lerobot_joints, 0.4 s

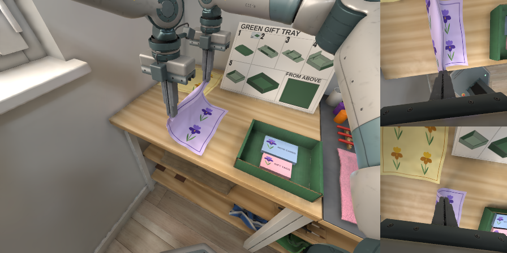R joints 111 27 -102 75 -72 93 -94, 698 -180 132, -1 0 -100, -63 -77 0, 2. L joints 129 10 -115 102 -53 70 -142, 513 -26 135, -1 0 -100, -63 -78 0, 2. Torso joints 499. Base. Head -10 45. Camera 136 -15 446, 69 -12 -71, -17 -98 0
{"right_j1.pos": 110.7, "right_j2.pos": 26.7, "right_j3.pos": -101.7, "right_j4.pos": 75.2, "right_j5.pos": -71.5, "right_j6.pos": 92.9, "right_j7.pos": -93.7, "right_grip.pos": 2, "left_j1.pos": 129.3, "left_j2.pos": 9.6, "left_j3.pos": -114.6, "left_j4.pos": 101.7, "left_j5.pos": -52.7, "left_j6.pos": 69.7, "left_j7.pos": -142.3, "left_grip.pos": 2, "t1.pos": 498.6, "forward.pos": 0.0, "left.pos": 0.0, "turn_left.pos": 0.0, "pan.pos": -10.0, "tilt.pos": 44.9}

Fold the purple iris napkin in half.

{"right_j1.pos": 110.0, "right_j2.pos": 26.1, "right_j3.pos": -101.8, "right_j4.pos": 74.8, "right_j5.pos": -72.1, "right_j6.pos": 92.2, "right_j7.pos": -93.6, "right_grip.pos": 4, "left_j1.pos": 128.6, "left_j2.pos": 10.0, "left_j3.pos": -115.0, "left_j4.pos": 102.1, "left_j5.pos": -53.6, "left_j6.pos": 69.3, "left_j7.pos": -142.3, "left_grip.pos": 0, "t1.pos": 498.6, "forward.pos": -0.1, "left.pos": 0.0, "turn_left.pos": 0.0, "pan.pos": -9.9, "tilt.pos": 44.9}
